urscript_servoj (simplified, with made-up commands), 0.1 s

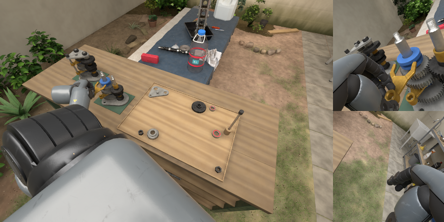R joints 5 135 -29 134 70 -17 63, 486 -380 331, 0 0 -100, 100 0 0, 96, tips 17 -13 122, 29 106 123, 6 107 125, -18 107 121. L joints -27 13 50 107 25 -47 14, 222 718 141, 23 16 -96, -49 -83 -26, 14, tips 17 -32 123, 25 -65 124, 6 -61 123, -14 -43 56. Torso joints 815. Base. Head 43 54. Camera 104 51 721, 43 40 -81, 68 -73 0
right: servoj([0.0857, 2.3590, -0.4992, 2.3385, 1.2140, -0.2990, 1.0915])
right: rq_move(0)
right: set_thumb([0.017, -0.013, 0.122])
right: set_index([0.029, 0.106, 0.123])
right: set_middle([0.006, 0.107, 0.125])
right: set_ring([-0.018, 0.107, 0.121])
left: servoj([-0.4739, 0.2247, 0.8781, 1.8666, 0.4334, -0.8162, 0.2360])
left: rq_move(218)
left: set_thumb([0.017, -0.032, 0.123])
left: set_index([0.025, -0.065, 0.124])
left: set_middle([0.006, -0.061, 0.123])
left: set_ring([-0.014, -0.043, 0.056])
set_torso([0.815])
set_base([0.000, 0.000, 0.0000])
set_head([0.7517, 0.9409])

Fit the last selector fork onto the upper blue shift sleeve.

left: servoj([-0.4661, 0.2280, 0.8773, 1.8626, 0.4293, -0.8176, 0.2399])
left: rq_move(255)
left: set_thumb([0.020, -0.053, 0.115])
left: set_index([0.024, -0.051, 0.120])
left: set_middle([0.006, -0.053, 0.120])
left: set_ring([-0.013, -0.043, 0.056])
set_base([0.000, 0.000, -0.0001])
